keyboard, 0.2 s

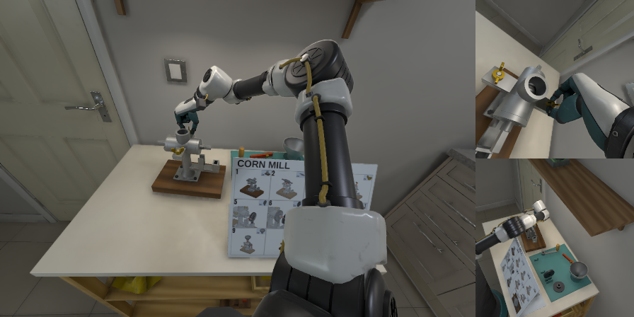R -165 335 581, -3 99 13, -99 -5 14, 6, tips 16 30 124, 17 57 125, 7 45 63, -10 43 56, -22 42 50. Base. Head -52 34. Camera 549, 5 62 78, 100 -8 0

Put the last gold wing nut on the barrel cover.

> d1 f3 x6
